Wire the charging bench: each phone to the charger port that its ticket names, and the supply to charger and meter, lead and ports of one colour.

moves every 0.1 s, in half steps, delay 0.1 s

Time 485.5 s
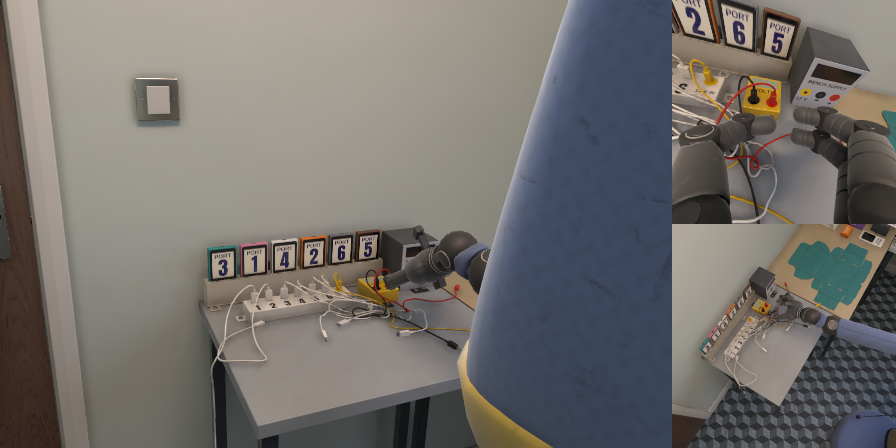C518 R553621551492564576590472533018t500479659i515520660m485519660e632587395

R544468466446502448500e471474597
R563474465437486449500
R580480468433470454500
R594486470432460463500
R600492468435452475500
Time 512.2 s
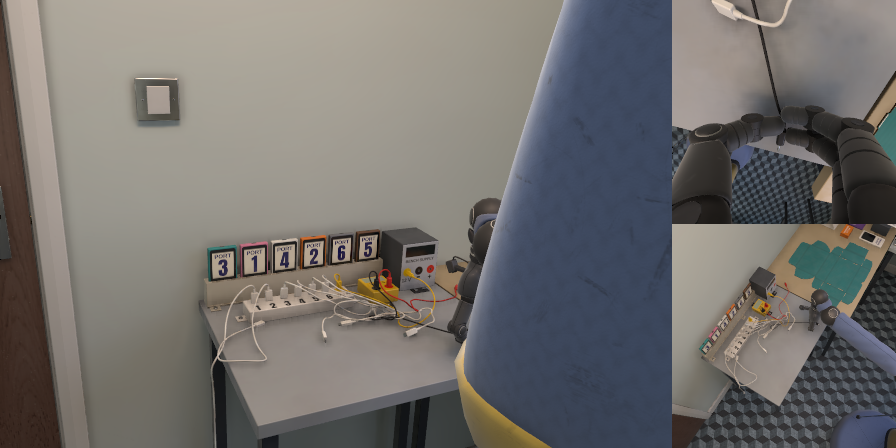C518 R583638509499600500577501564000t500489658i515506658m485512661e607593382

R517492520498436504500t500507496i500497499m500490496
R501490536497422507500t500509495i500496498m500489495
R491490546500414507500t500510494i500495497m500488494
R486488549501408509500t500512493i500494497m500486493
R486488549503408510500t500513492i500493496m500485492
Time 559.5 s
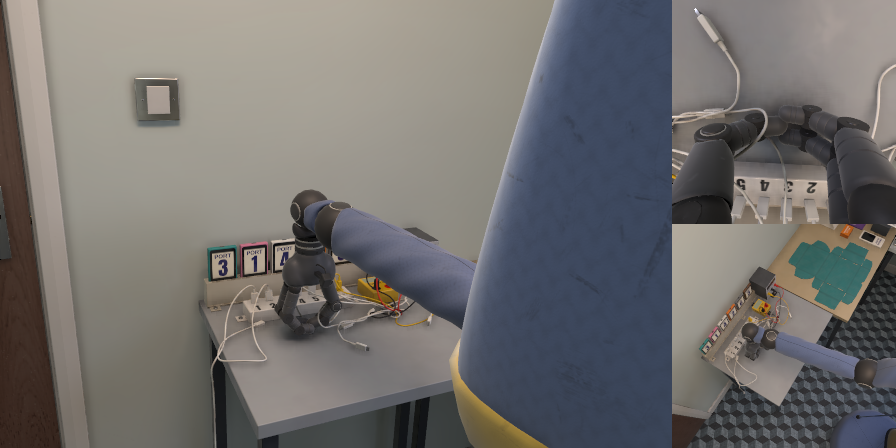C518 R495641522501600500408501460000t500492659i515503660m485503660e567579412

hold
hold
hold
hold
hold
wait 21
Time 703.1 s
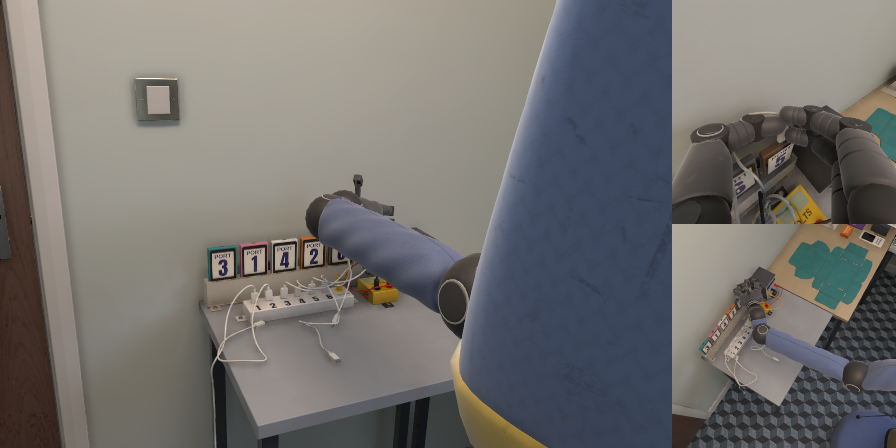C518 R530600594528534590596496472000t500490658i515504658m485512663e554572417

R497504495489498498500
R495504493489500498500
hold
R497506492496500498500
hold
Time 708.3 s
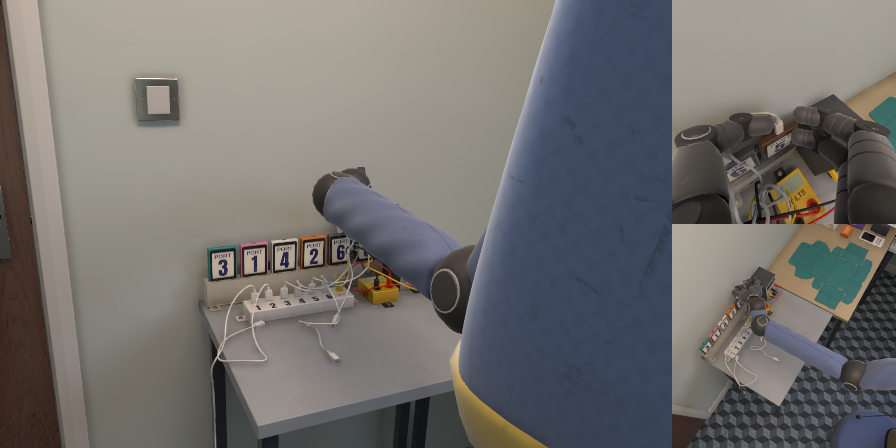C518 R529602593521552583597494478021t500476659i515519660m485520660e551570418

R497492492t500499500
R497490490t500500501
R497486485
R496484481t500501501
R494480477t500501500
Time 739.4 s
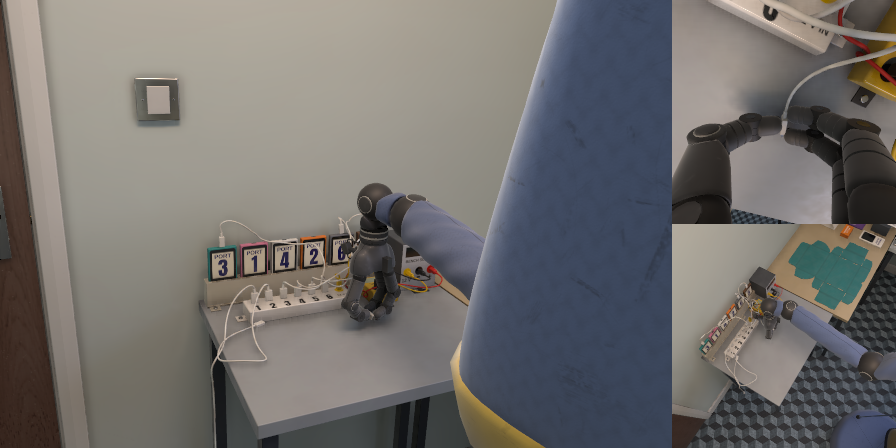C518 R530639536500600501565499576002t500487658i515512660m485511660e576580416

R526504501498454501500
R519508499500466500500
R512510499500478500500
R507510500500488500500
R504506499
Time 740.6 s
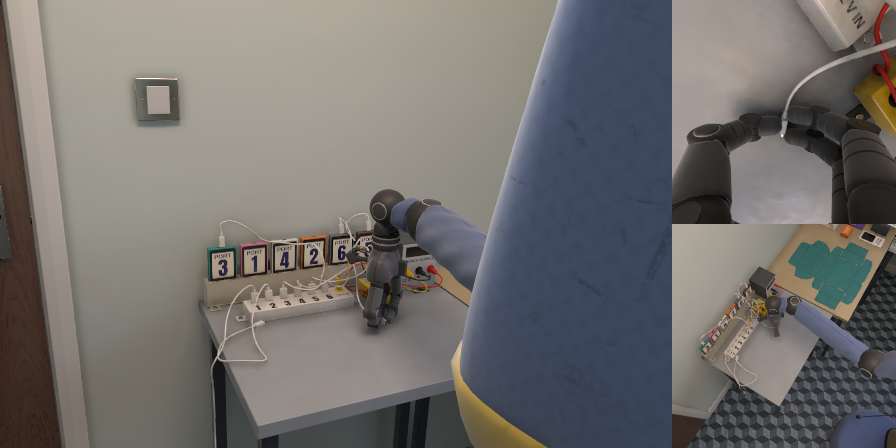C518 R534643536500600500542500591003t500486658i515512660m485512660e578580417

Rt500493500i500507500m500508500
Rt500492500i500507500m500508500
Rt500495500
hold
hold
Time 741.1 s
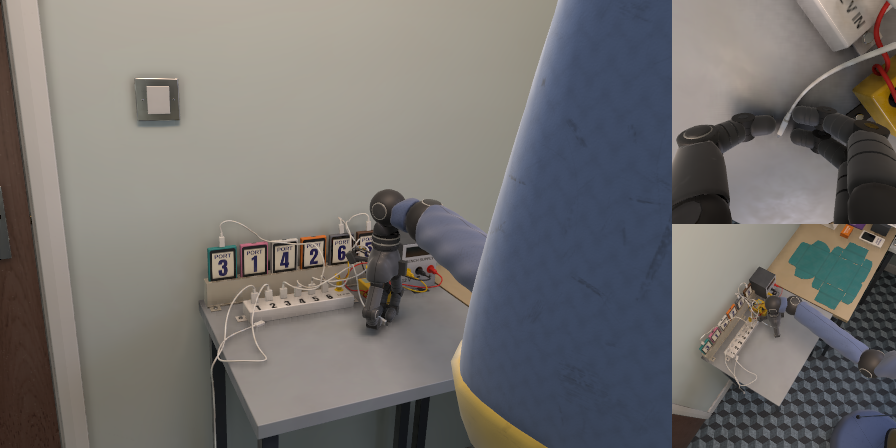C518 R534643536500600500542500591018t500479658i515519660m485520660e578580417

R500494497
R500484497
R502472496
R513460491500498500500
R524454485
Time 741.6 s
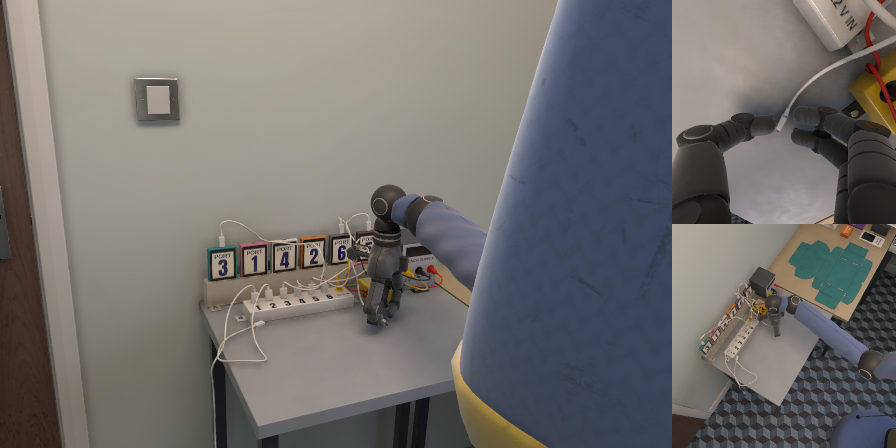C518 R536638536500600500541500591019t500478658i515520660m485520660e576580415

R526458484
R518468487
R509482491
hold
hold
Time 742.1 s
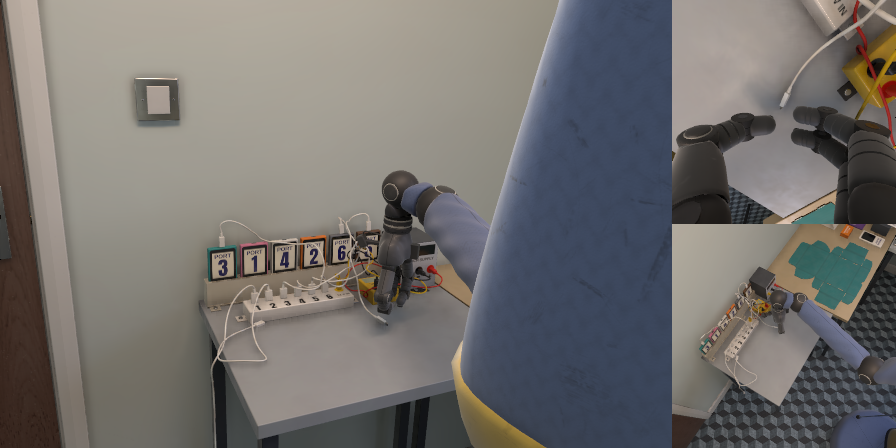C518 R540632534500600500541500591019t500478658i515520660m485520660e573581412

hold
hold
hold
R491502504500516500500
R481512511500532500500
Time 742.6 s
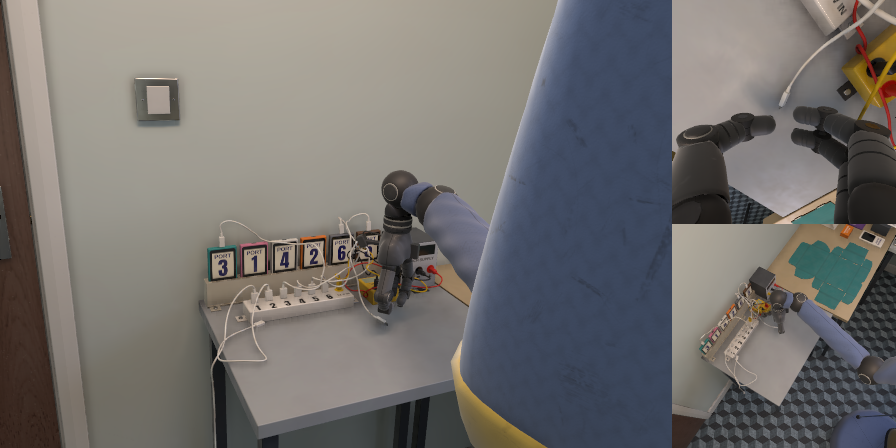C518 R539632534500600500544500590019t500478658i515520660m485520660e574581413

R474522519502538499500
R473528517502536499500
R479530512500530500500
R487530506501522502500
R494524502503512500500
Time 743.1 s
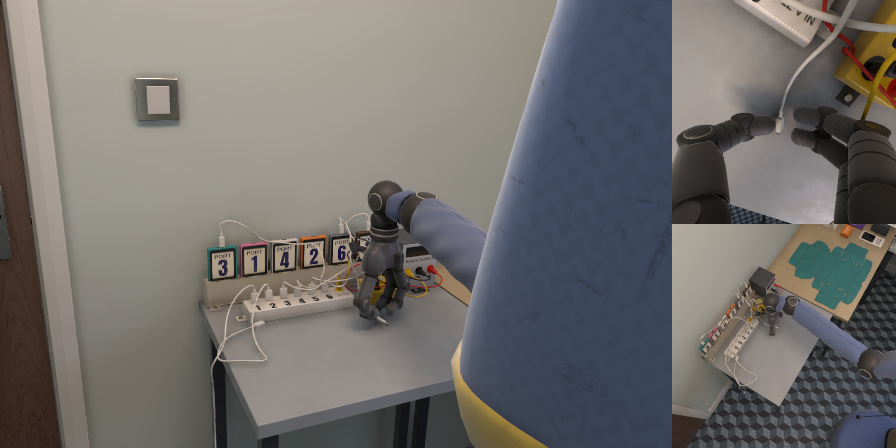C518 R533640538501600499568500573019t500478658i515520660m485520660e578579418

R499516498
R500506497
hold
hold
hold
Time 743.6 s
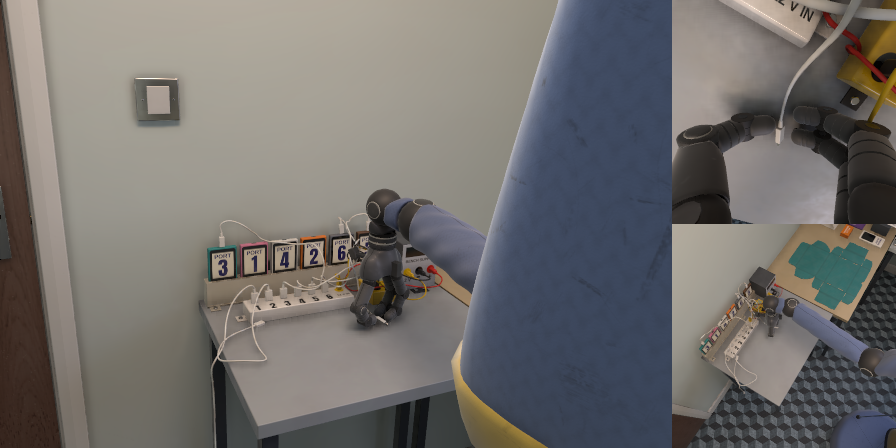C518 R533643539501600500569499572019t500478658i515520660m485520660e579579418

hold
R497492495
R494490492
R493488490
R493488490
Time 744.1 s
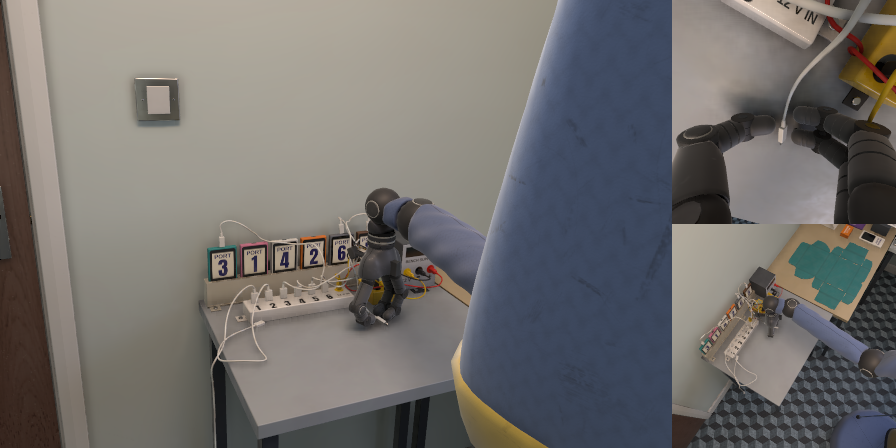C518 R532642538500600500569499572019t500478658i515520660m485520660e579580417

R493490490
R494494492
R494498492
R495498493
R497496492
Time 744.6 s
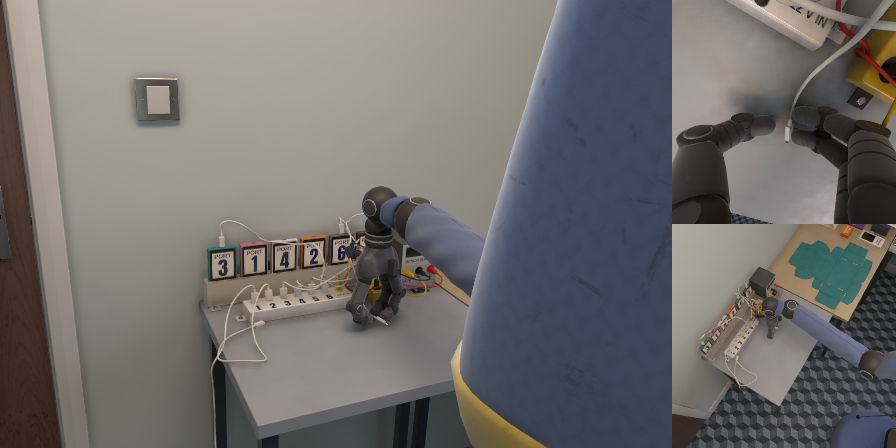C518 R531641536501600500569499572019t500478658i515520660m485520660e578580416

R497496492
R494498492
R495498493
R495496493
R497496492
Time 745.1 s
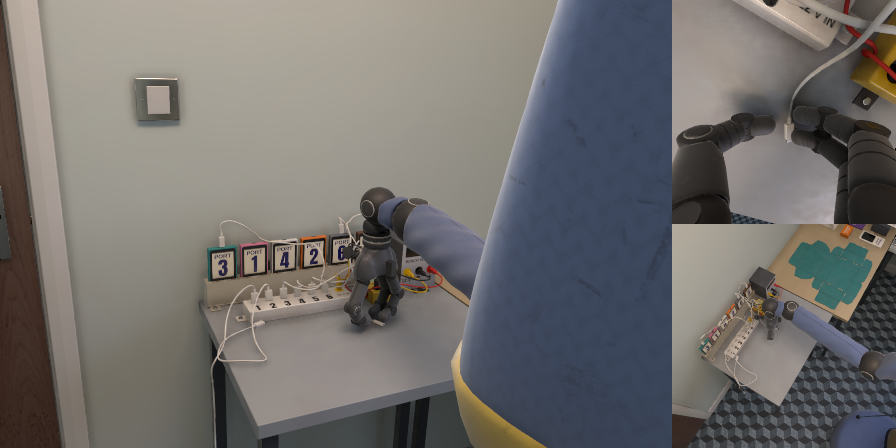C518 R530641535501600500569499572019t500478658i515520660m485520660e578580415

hold
hold
R499496498
hold
hold
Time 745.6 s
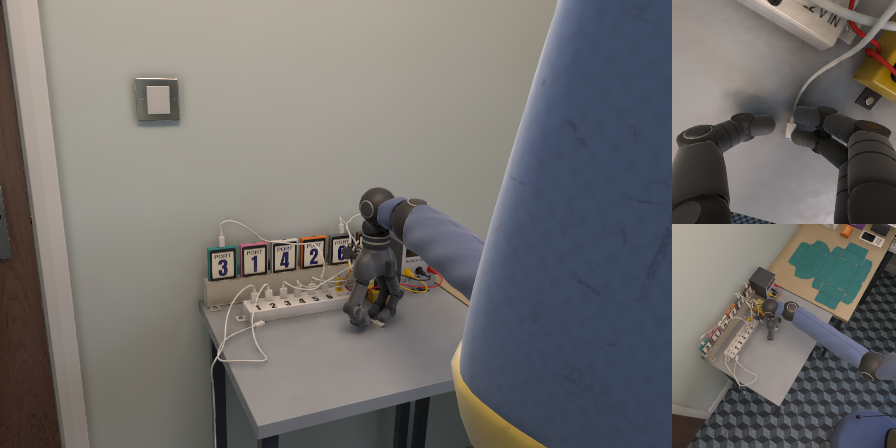C518 R529642535501600500569499572019t500478658i515520660m485520660e578580415

hold
R506498505498506501500
R514500512498510501500
R513504511
R506508501
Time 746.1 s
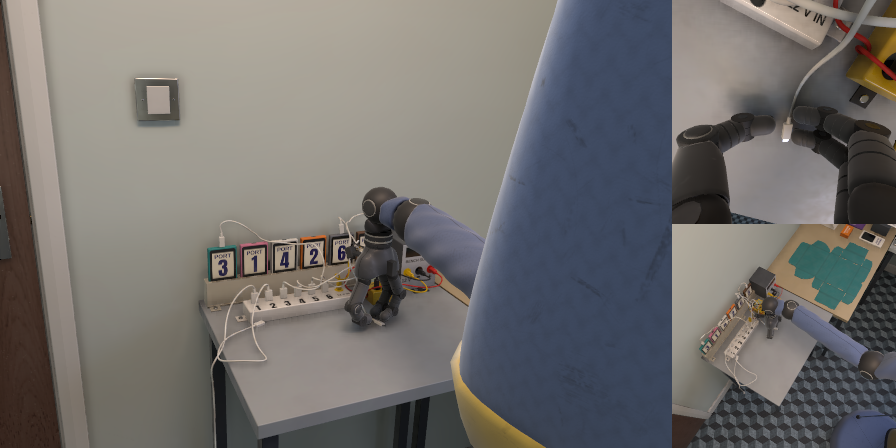C518 R531642537500600499572500569019t500478658i515520660m485520660e578580416

R500504497
hold
hold
hold
hold
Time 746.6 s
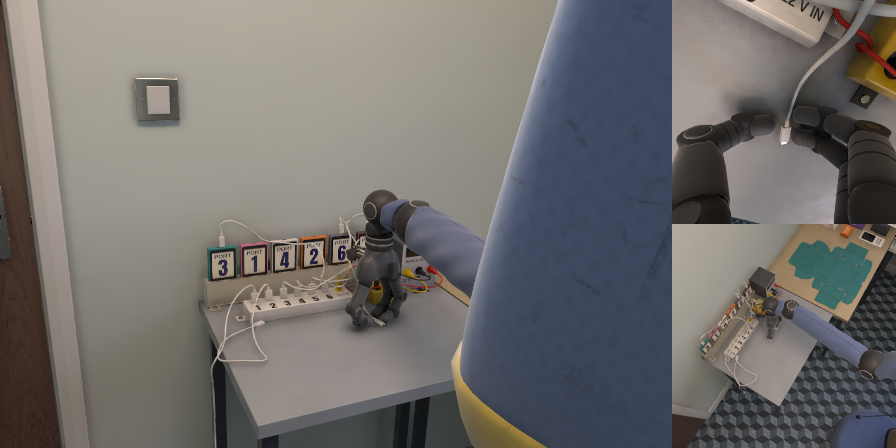C518 R531643537500600500572500569019t500478658i515519660m485520660e578580416

Ri500500501
R503500498500504500500
R505504497500510500500
R507506495500512500500m500500501
R505508494
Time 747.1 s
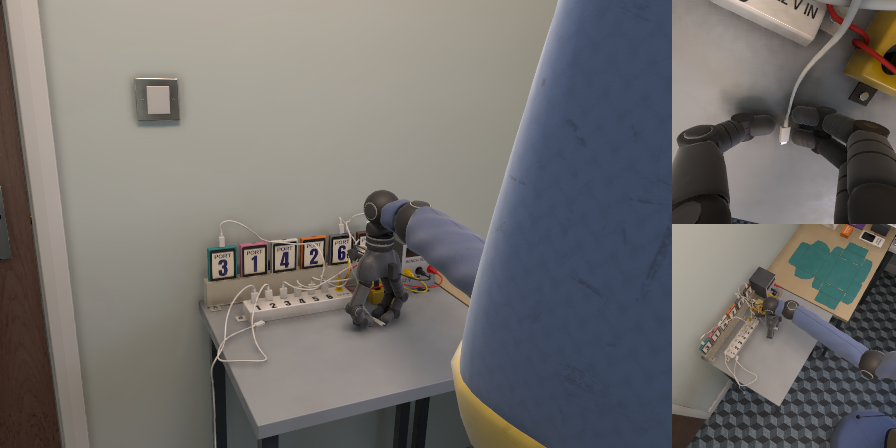C518 R532643537500600500576500565018t500478658i515518659m485519659e579580416

R507508495500506500500t500501501i500502502
R508510494500510500500i500503502
R508510494500512500500t500505501i500497501m500496501
Ri500496501
Rm500496501
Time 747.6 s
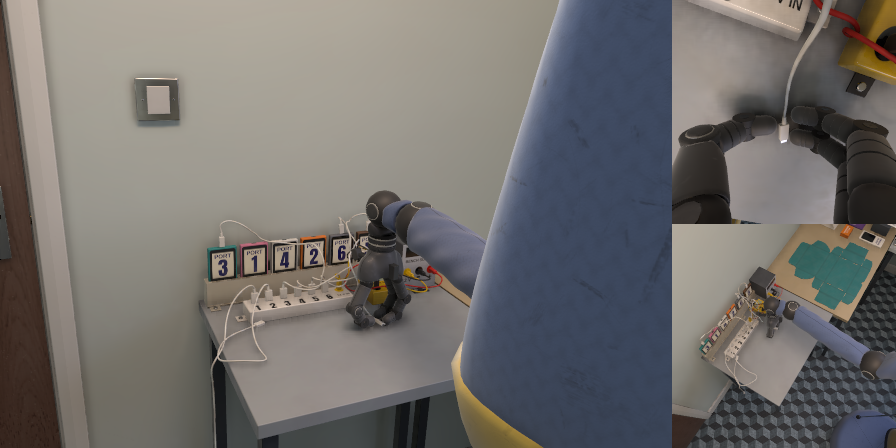C518 R533644537500600500580500560011t500482658i515516659m485516659e579580415

R503510493t500503501i500497501m500497501
Rt500499500i500500501m500500501
Rt500504498i500497499m500497499
Rt500507496i500494497m500494497
Rt500508496m500493497
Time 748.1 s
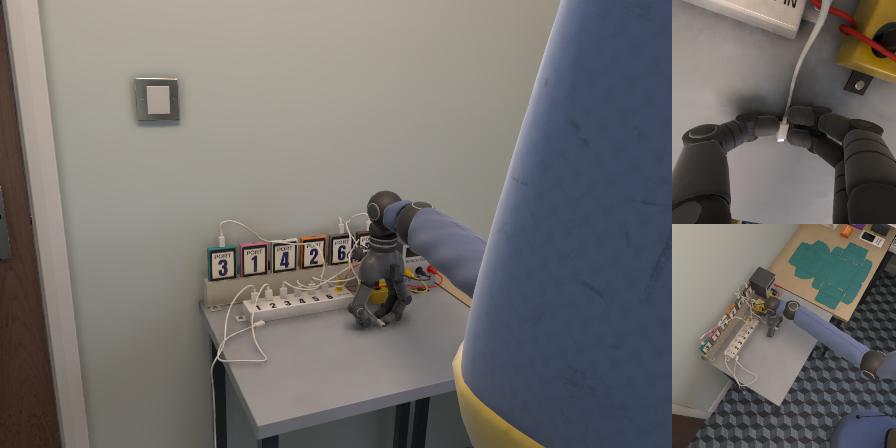C518 R533644537500600500580500559005t500485656i515512658m485513658e579581415

Rm500494498
Ri500495499
hold
hold
R501510494
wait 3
R498504494
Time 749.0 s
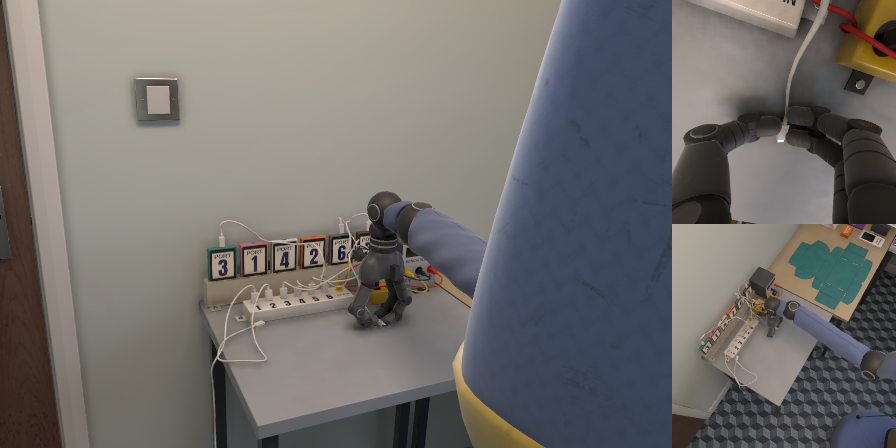C518 R533644537500600500580500559004t500486656i515511658m485513657e580581415

R495498493501500502500
R490482493506502501500
R484464494511504502500
R478442496519502506500t500506498i500495498m500494498
R472434495525500514500t500506498i500494497
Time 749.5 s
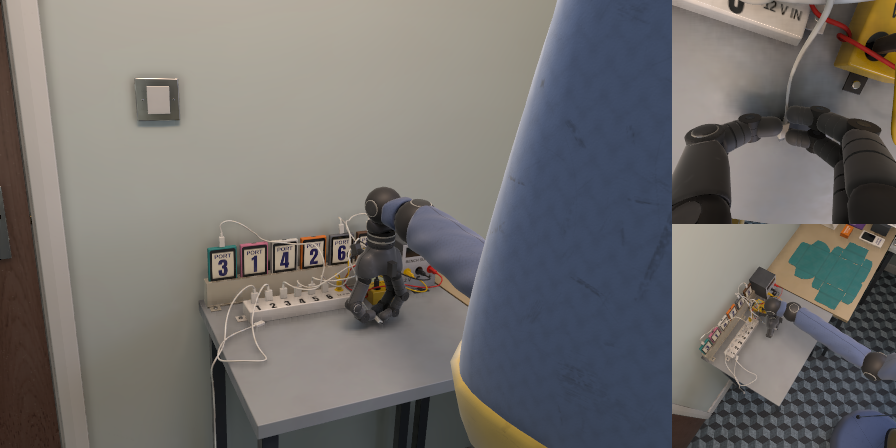C518 R530638536498600508581497558003t500487656i515512659m485513659e581583411

R467432494528498522500m500493497
R463432499531496527500t500507498i500493497m500492497
R464434501535496532500t500507497
R462436502536498536500e476516429
R464438501534500537500
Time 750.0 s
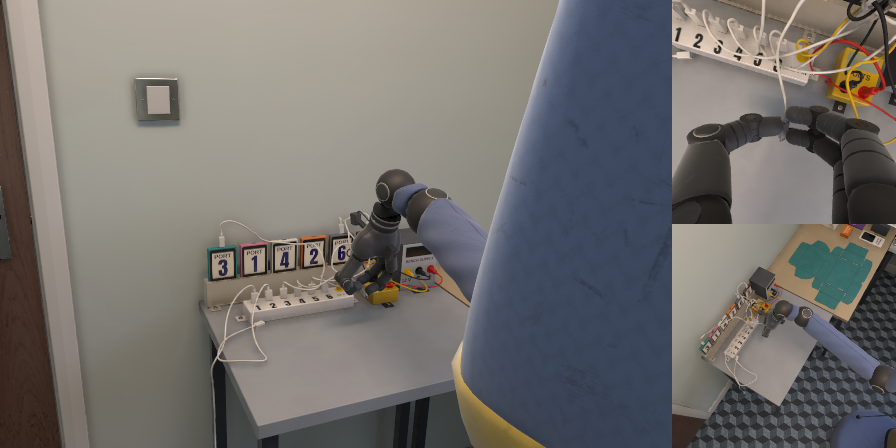C518 R520621537474590535580500560002t500488657i515511660m485513660e578588394

R462438502534504537500
R457442506536508536500
R454446511535512532500
R450450519536516526500
R444456525538522522500
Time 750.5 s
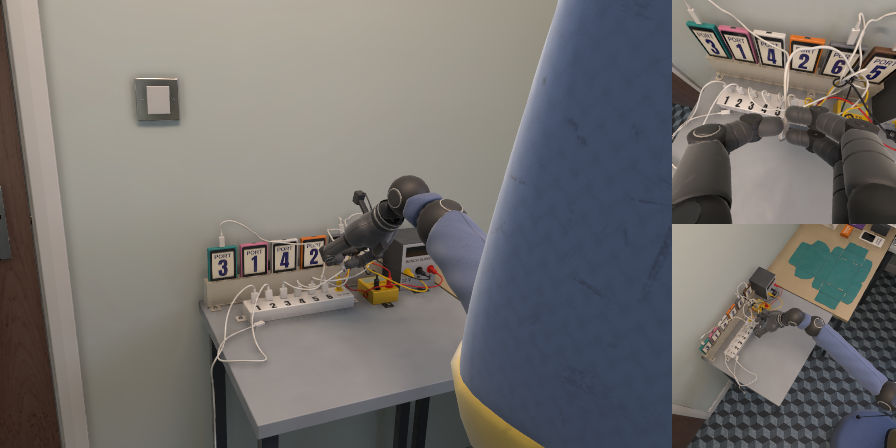C518 R508606541455566561584507555002t500488657i515511660m485513661e576591379

R440460526539528517500
R438462527540530511500
R438466530539532507500
R441476535536532502500
R446486541528530495500
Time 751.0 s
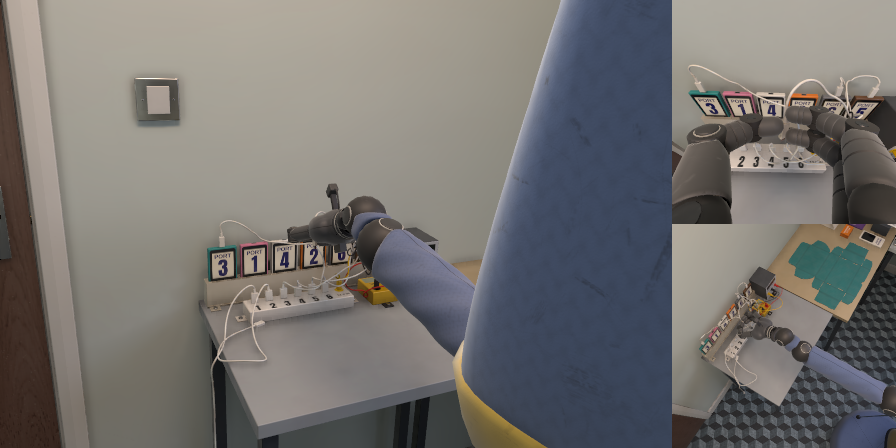C518 R493597550469538587594501534002t500488657i515511660m485513661e570590376

R452494546522528489500
R454500550515524490500
R458506552510522490500
R463508551507518493500
R465508547507514495500e449462563
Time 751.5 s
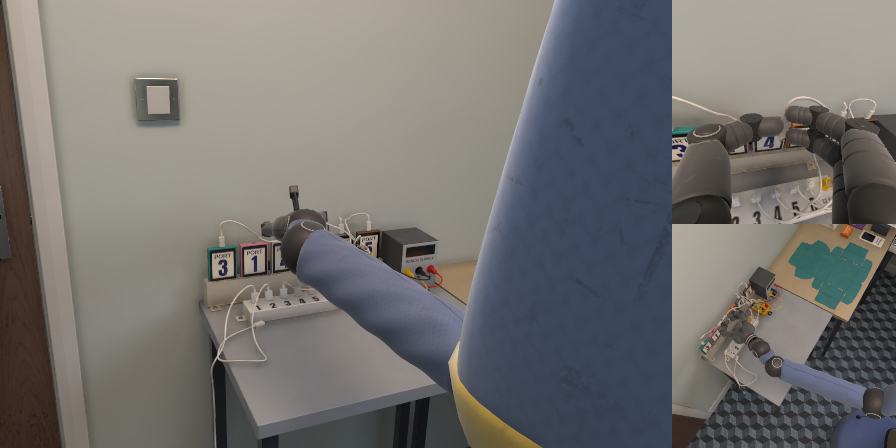C518 R483598564489528595599490514002t500488657i515511660m485513661e551581389

R472508537506508498500
R481508528504504499500
R490506517503502500500
R494500509503500500500
hold
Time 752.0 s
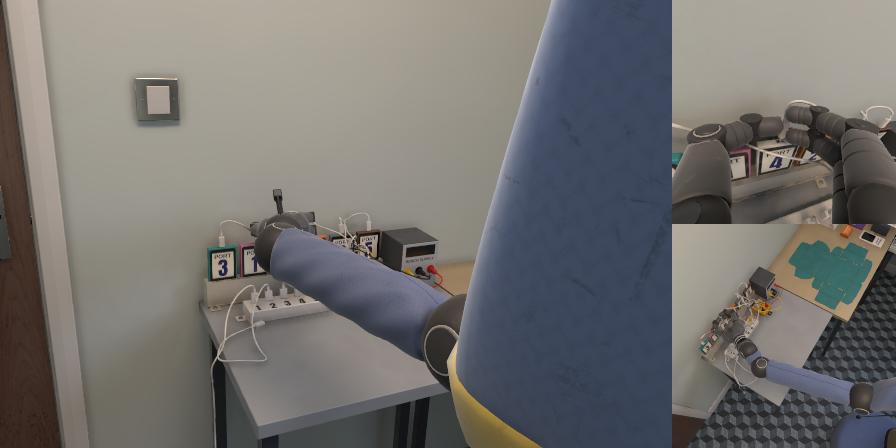C518 R478600571494524597599489509002t500488657i515511660m485513661e546577397

R499498498
hold
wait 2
R500496497503510500500
R500498497508520501500
R495498496511526502500
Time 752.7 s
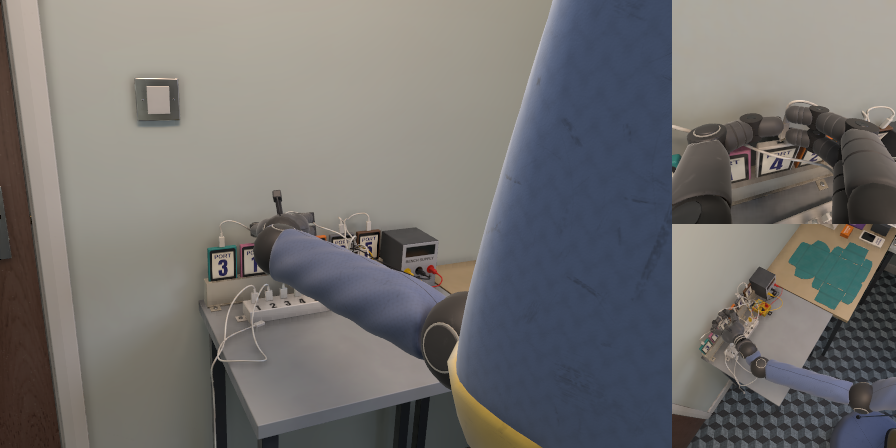C518 R478600572497523597599490505002t500488657i515511660m485513661e542575398

R497498495511530502500
R497496495511534502500
R497496495511534502500
R495496493511530502500
R498494494508524501500
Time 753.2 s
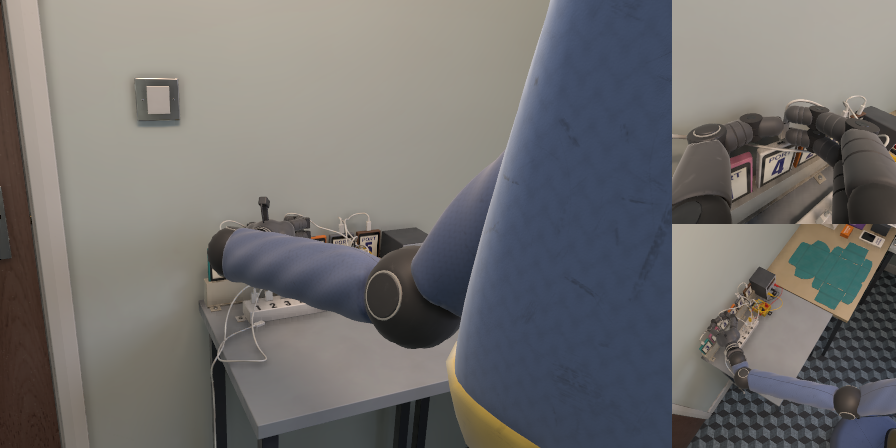C518 R478601572523513596597493478002t500488657i515511660m485513661e524560406

R498494494504514502500
hold
R502494496500502500500
R500494497
hold
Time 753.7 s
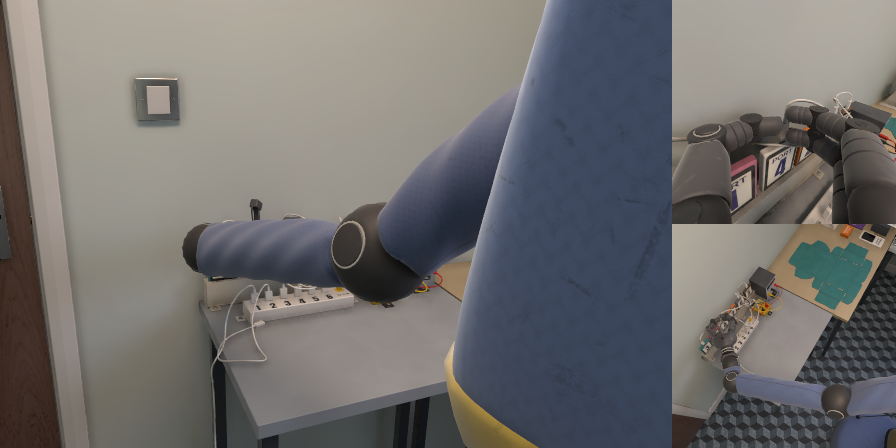C518 R478601571531510595595494469002t500488657i515511660m485513661e519554410

hold
hold
hold
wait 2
R502494496
hold
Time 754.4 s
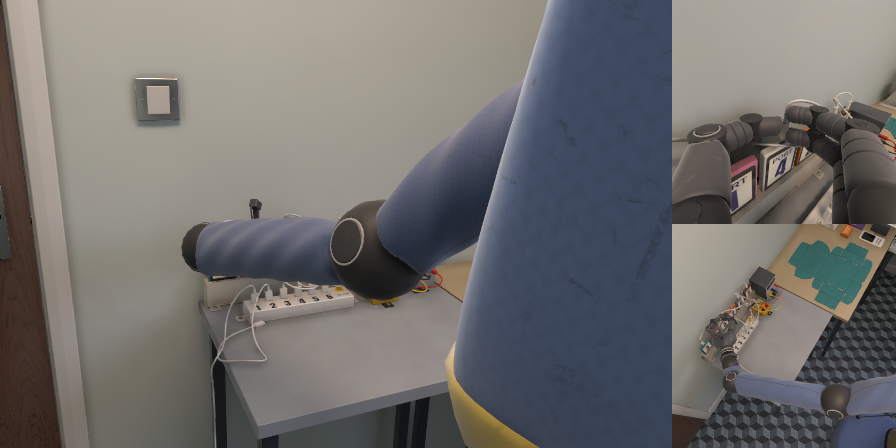C518 R478601571531510594595494469002t500488657i515511660m485513661e519554410

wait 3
R503494498
hold
hold
R502498496
hold
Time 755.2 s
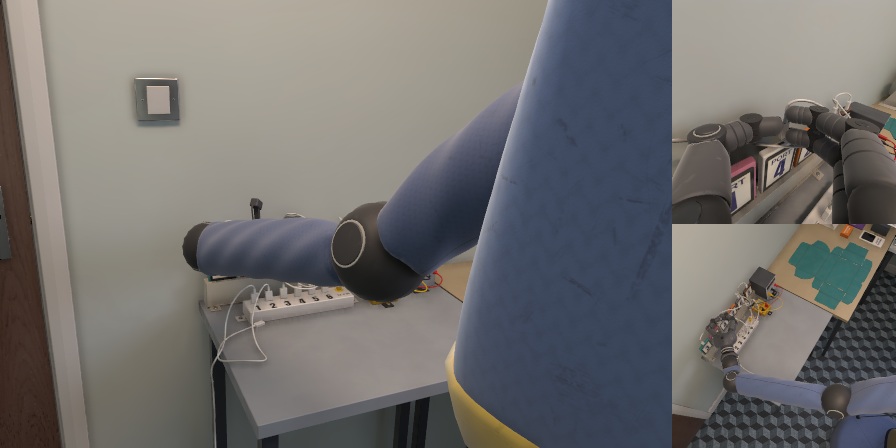C518 R479601571531510594595494469002t500488657i515511660m485513661e519554410

R502500496
hold
R500500497
R500500497
R500500497
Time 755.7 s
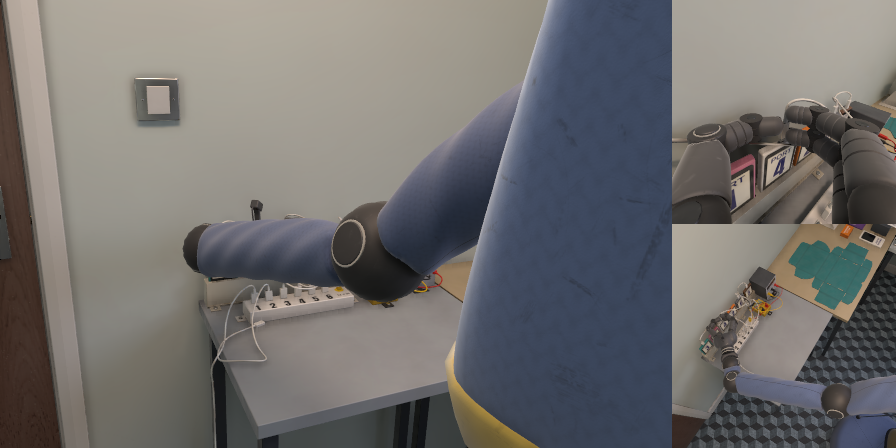C518 R479602571531510594595494469001t500488657i515511660m485513661e519554410

R502500496t500507496i500493496m500491495
hold
R500496497
hold
hold
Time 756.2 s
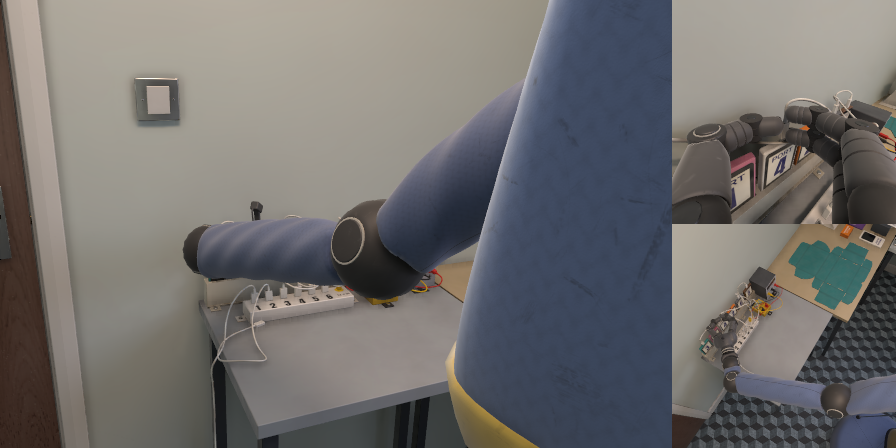C518 R479602571531510594595494469001t500488657i515510660m485513661e519554411

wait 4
R502498496
R502502496
R502506496
R500506497
R500506497
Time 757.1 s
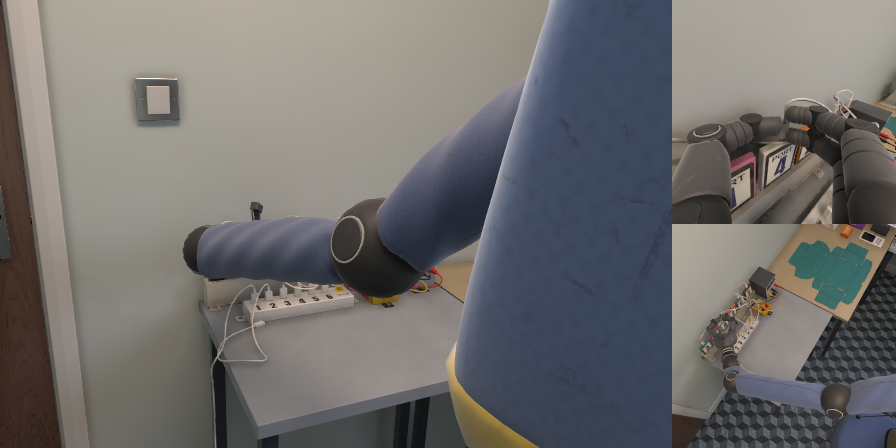C518 R479603571531510594595494469001t500488657i515510660m485513661e519553411

R502506496
hold
R503506493
hold
hold
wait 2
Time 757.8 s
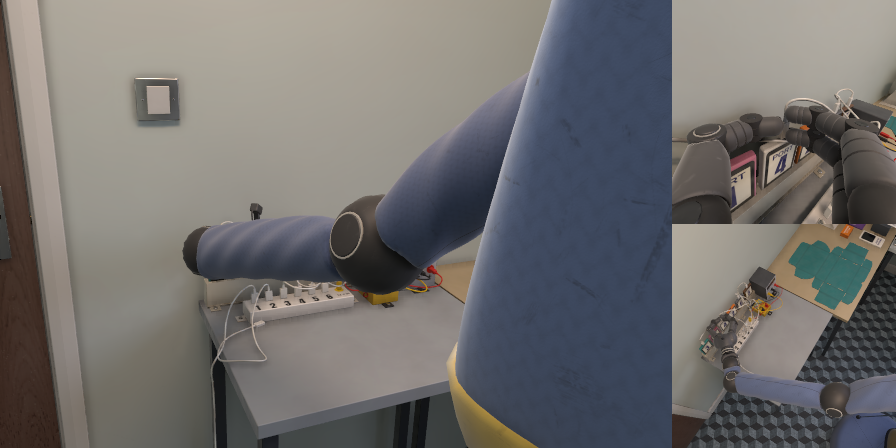C518 R478604571531510594595494469001t500488657i515510660m485513661e519553412

hold
hold
R502506496
R502510496
hold
R503512493
